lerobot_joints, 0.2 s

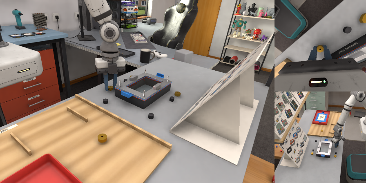R joints -38 41 113 0 26 -105, 446 300 15, 0 0 -100, 61 79 0, 22. Torso joints 569. Base. Camera 881 -238 369, -44 77 -47, 85 52 6
{"j1.pos": -37.9, "j2.pos": 41.4, "j3.pos": 112.6, "j4.pos": -0.1, "j5.pos": 26.0, "j6.pos": -104.6, "grip.pos": 20, "t1.pos": 568.9, "forward.pos": 0.0, "left.pos": 0.0, "turn_left.pos": 0.0}

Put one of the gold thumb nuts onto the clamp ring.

{"j1.pos": -37.9, "j2.pos": 39.9, "j3.pos": 112.9, "j4.pos": -0.1, "j5.pos": 27.2, "j6.pos": -109.1, "grip.pos": 12, "t1.pos": 569.0, "forward.pos": 0.1, "left.pos": 0.0, "turn_left.pos": 0.0}
